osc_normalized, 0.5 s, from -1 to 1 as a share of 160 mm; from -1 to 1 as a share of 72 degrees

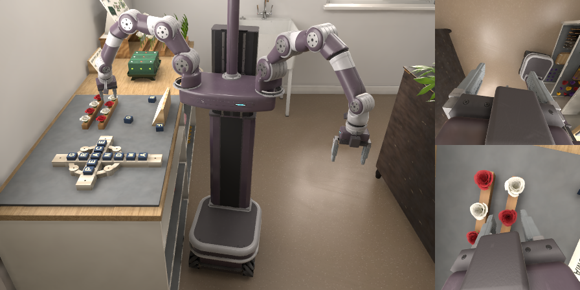R -47 -649 104, -35 -21 -91, -54 84 1, 56. L 397 502 161, 0 0 -100, 0 -100 0, 94. Base. Camera 1554 223 932, -82 -15 -55, -18 98 0

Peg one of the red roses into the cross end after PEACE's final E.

[-0.010, -0.010, -0.257, 0.001, 0.000, 0.006, -0.12, 0.000, 0.000, 0.000, 0.000, 0.000, 0.000, -1.00, 0.000, 0.000, 0.000]
